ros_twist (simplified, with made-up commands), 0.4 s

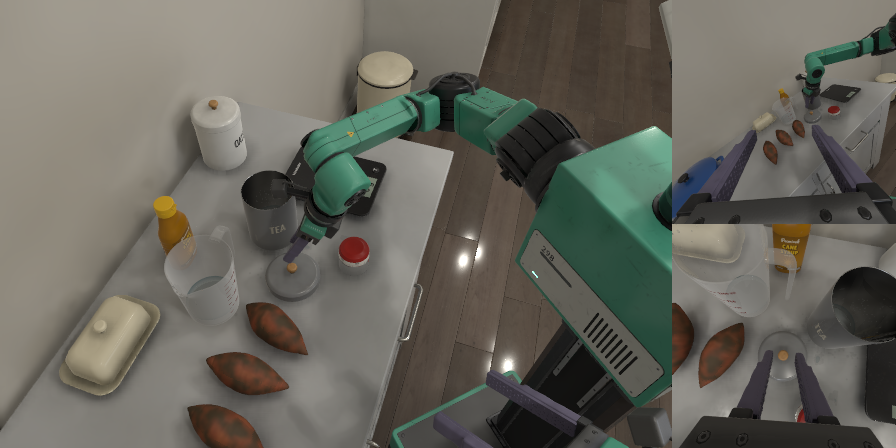R 383 -392 109, 32 -27 -91, -64 -77 0, 32. L 348 53 371, 31 -89 -33, -93 -22 -29, 80. Camera 559 168 920, -27 -56 -79, -90 43 0

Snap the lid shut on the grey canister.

right_twist: {linear: {x: 0.006, y: -0.005, z: -0.103}, angular: {x: 0.00, y: 0.00, z: 0.00}}
right_gripper: {position: 0.041}
left_twist: {linear: {x: 0.000, y: 0.000, z: 0.000}, angular: {x: 0.00, y: 0.00, z: 0.00}}
left_gripper: {position: 0.080}
